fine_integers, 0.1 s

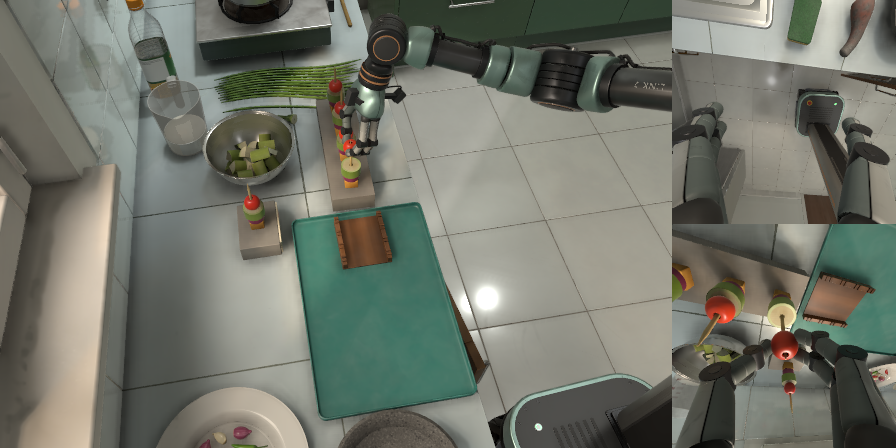R 553 -601 171, 31 12 -94, -23 97 4, 20, tips 0 -19 145, 12 19 147, -12 17 146. L 411 362 278, 0 0 -100, 0 -100 0, 126, tips 0 75 145, 12 -74 147, -12 -74 147. Base. Camera 734 153 1014, -10 -56 -82, -97 23 -3
55258,-60070,17111,-3129,27910,1159,1996,0,-1934,14528,1152,1857,14671,-1152,1688,14621,41098,36150,27805,-31415,5,25,12610,0,7515,14544,1151,-7408,14653,-1152,-7408,14653,0,0,0

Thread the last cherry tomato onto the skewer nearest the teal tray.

55278,-60018,15144,-3129,27915,1159,507,0,-1298,14328,1152,1332,14534,-1152,1274,14543,41123,36124,27810,-31424,4,34,12610,0,7516,14543,1152,-7410,14652,-1152,-7410,14652,-2,-2,3
